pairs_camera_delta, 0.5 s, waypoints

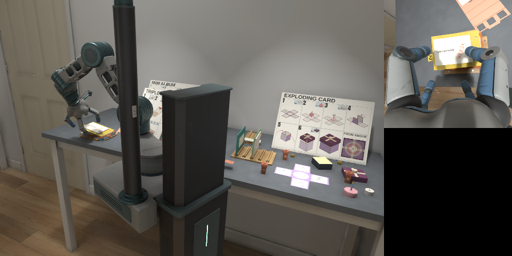R -559 -30 1439, 3 59 80, 22 78 -58, 108, tips 0 -64 157, 63 0 158, 0 63 157, -63 0 157. Base. Camera 557, 3 -94 -33

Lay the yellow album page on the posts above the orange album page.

position x=+19 y=-15 z=+28 rotation rx=-23.6 ry=+18.8 rz=+19.6 grip=+2 thumb thumb_x=+0 thumb_y=-1 thumb_z=+0 index index_x=+1 index_y=+0 index_z=+0 middle middle_x=+0 middle_y=+1 middle_z=+0 ring ring_x=-1 ring_y=+0 ring_z=+0 | base forward=+0 left=+0 turn_left=+0.0
